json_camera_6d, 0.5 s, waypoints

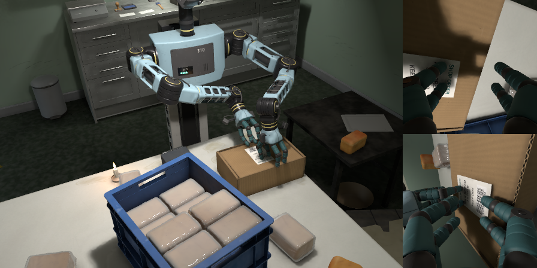R 214 24 1565, 37 87 -32, -17 40 90, 31, tips 18 -24 131, 19 24 131, -19 24 131, -19 -24 131. L 281 96 1480, 17 90 41, 55 26 -79, 68, tips 19 43 131, 19 -41 131, -19 -44 131, -19 43 131. Base. Camera 1064, -6 -82 -57
{"right": {"position": [0.214, 0.024, 1.565], "rotation": [-0.914, 0.274, -0.300, -0.175, 0.402, 0.899], "gripper": 0.031, "thumb": [0.018, -0.024, 0.131], "index": [0.019, 0.024, 0.131], "middle": [-0.019, 0.024, 0.131], "ring": [-0.019, -0.024, 0.131]}, "left": {"position": [0.281, 0.096, 1.480], "rotation": [0.816, -0.360, 0.453, 0.553, 0.258, -0.792], "gripper": 0.068, "thumb": [0.019, 0.043, 0.131], "index": [0.019, -0.041, 0.131], "middle": [-0.019, -0.044, 0.131], "ring": [-0.019, 0.043, 0.131]}, "base": [0.000, 0.000, 0.000]}

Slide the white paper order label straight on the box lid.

{"right": {"position": [0.212, 0.022, 1.571], "rotation": [-0.914, 0.274, -0.300, -0.176, 0.400, 0.900], "gripper": 0.032, "thumb": [0.018, -0.024, 0.131], "index": [0.019, 0.024, 0.131], "middle": [-0.019, 0.024, 0.131], "ring": [-0.019, -0.024, 0.131]}, "left": {"position": [0.283, 0.104, 1.483], "rotation": [0.812, -0.369, 0.453, 0.553, 0.235, -0.799], "gripper": 0.074, "thumb": [0.019, 0.043, 0.131], "index": [0.019, -0.047, 0.131], "middle": [-0.019, -0.033, 0.133], "ring": [-0.019, 0.043, 0.131]}, "base": [0.000, 0.000, 0.000]}
